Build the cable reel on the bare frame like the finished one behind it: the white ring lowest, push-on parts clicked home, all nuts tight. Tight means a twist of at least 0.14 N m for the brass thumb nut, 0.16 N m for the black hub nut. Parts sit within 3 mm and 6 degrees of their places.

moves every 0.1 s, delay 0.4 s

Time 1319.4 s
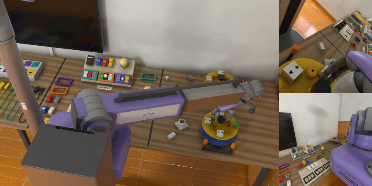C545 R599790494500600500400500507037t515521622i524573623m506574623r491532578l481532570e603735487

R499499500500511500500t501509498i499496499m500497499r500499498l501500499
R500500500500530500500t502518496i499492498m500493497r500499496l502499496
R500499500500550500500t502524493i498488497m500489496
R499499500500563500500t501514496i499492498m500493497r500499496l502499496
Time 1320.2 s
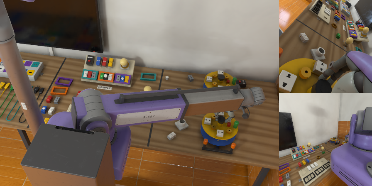C545 R599790493500600500410500544029t515525621i524568623m506569623r492531575l483531567e602735478

R500499499500567499500r500499496
R500500499500567499500m499489496r500499496l500500498
R499500499500565499500r500499496l500500498
R499499499500561499500
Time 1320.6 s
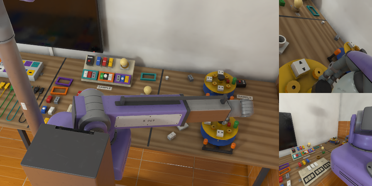C545 R599790494499600500487500599029t515524621i524567623m506569623r492529571l484530562e585734463

R499499499499556498500i498488497r500500496l500501499
R499499500499552499500
R499499500499551499500
R499499499499552499500
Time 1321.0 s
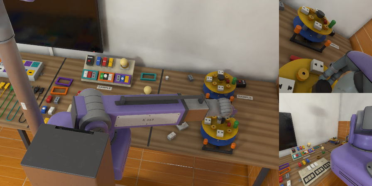C545 R599790494499600500559501580029t515525621i524568623m506569623r492528568l483530559e562733463

R499500499498556499500
R499500499498561500500
R500499499498565500500
R499499499498567500500
